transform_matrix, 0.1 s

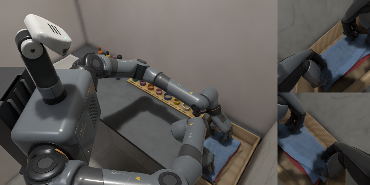R 556 14 56, 0 -2 -100, 87 -49 1, 28, tips 17 25 124, 26 69 125, 6 69 125, -15 69 121. L 651 154 55, 0 0 -100, -76 65 0, 28, tips 17 -24 123, 25 -69 125, 6 -69 124, -15 -69 121. Base. Camera 344 -404 933, -7 69 -72, 100 6 -4
right matrix: 0.491 0.871 0.002 0.556 0.871 -0.491 -0.015 0.014 -0.012 0.009 -1.000 0.056; gripper: 0.028; thumb: 0.017 0.025 0.124; index: 0.026 0.069 0.125; middle: 0.006 0.069 0.125; ring: -0.015 0.069 0.121
left matrix: -0.650 -0.760 0.000 0.651 -0.760 0.650 0.003 0.154 -0.002 0.002 -1.000 0.055; gripper: 0.028; thumb: 0.017 -0.024 0.123; index: 0.025 -0.069 0.125; middle: 0.006 -0.069 0.124; ring: -0.015 -0.069 0.121
base: 0.000 0.000 0.000

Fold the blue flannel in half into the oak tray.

right matrix: 0.491 0.871 0.002 0.555 0.871 -0.491 -0.015 0.014 -0.012 0.010 -1.000 0.050; thumb: 0.017 0.024 0.124; middle: 0.006 0.069 0.124
left matrix: -0.650 -0.760 0.000 0.651 -0.760 0.650 0.003 0.154 -0.003 0.002 -1.000 0.050; thumb: 0.017 -0.024 0.124; ring: -0.015 -0.068 0.121
